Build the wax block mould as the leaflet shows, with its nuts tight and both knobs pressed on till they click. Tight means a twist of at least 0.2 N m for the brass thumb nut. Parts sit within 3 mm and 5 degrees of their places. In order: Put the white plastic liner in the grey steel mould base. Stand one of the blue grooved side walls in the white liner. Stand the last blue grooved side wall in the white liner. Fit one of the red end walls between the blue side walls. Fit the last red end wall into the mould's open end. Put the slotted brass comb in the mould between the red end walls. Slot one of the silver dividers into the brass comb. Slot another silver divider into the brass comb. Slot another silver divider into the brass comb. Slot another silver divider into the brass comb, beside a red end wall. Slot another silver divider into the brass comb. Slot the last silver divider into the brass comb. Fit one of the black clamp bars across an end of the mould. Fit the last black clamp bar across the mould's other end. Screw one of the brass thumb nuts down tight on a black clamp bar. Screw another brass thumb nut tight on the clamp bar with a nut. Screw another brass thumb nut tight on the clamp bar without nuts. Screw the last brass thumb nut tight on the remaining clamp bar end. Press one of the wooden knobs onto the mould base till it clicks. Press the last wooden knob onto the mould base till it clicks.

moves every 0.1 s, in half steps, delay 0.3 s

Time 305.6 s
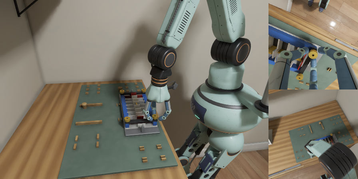C528 R524604398498600502527502404029t500478647i520512647m481512647e563467421

R500500500504390497500
R500500500502390498500
R500500500502388498500t500506500i496497500m504497500
R500500500502388498500
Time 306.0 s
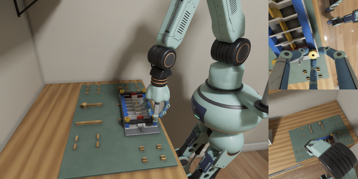C528 R524604398498600502590503457029t500478647i520512647m481512647e563467421

R500500500502398498500t500506500i495497500m504497500
R500500500500436498500t500501500i498499500m505497500
R500500500500478498500t500503499i498499499m502499499
Rt500507496i493496496m507496496
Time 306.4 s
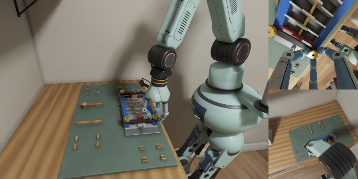C528 R523604398498600503593501537021t500482648i517509647m484510647e563467421

Rt500511495i488493494m511494494
R500500500500508502500t500510496i490494495
R500500500500548502500
R502500500498590502500
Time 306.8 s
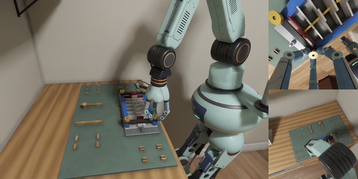C528 R523604398498600502589500546019t500483647i516509646m484509647e562467421

R500500500498608502500t500509496i489495495m511492494
R500500500498610502500t500511495i487495494m512492493
R500500498498610502500t500512494i486495493m513491492
R500500498499612504500
